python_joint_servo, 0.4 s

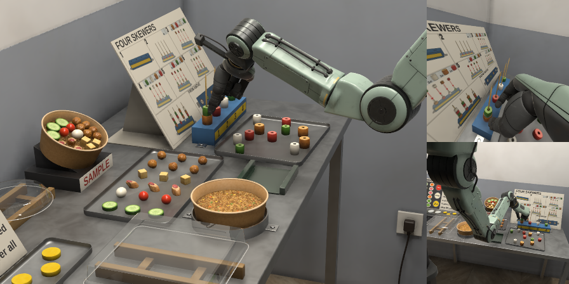R joints -19 27 85 -30 -80 80, 763 142 102, 35 23 -91, 56 -83 0, 14, tips 19 33 148, 20 79 150, 8 53 78, -13 51 70. Torso joints 636. Base. Camera -542 1154 672, 73 -56 -38, -62 -79 -2
arm.servo_j([-0.334, 0.474, 1.489, -0.530, -1.400, 1.401])
arm.gripper.move(0.014)
arm.move_thumb(0.019, 0.033, 0.148)
arm.move_index(0.020, 0.079, 0.150)
arm.move_middle(0.008, 0.053, 0.078)
arm.move_ring(-0.013, 0.051, 0.070)
torso.move(0.636)
base.move(0.000, 0.000, 0.000)

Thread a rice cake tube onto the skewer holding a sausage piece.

arm.servo_j([-0.261, 0.299, 1.680, -0.334, -1.291, 1.120])
arm.move_thumb(0.020, 0.033, 0.148)
arm.move_middle(0.008, 0.052, 0.085)
arm.move_ring(-0.013, 0.049, 0.078)
